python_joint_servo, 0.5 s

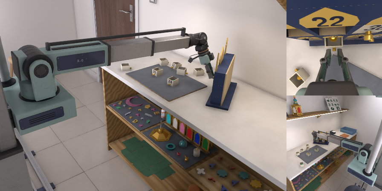R joints 1 86 228 230 -22 -74 63, 1012 -100 86, 21 -36 -91, -87 -49 0, 19. Torso joints 692. Base. Camera -218 -1088 801, 52 70 -49, 81 -59 1
arm.servo_j([0.019, 1.495, 0.228, 0.230, -0.384, -1.285, 1.107])
arm.gripper.move(0.019)
torso.move(0.692)
base.move(0.000, 0.000, 0.000)

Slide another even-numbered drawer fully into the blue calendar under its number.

arm.servo_j([0.037, 1.496, 0.233, 0.234, -0.380, -1.279, 1.089])
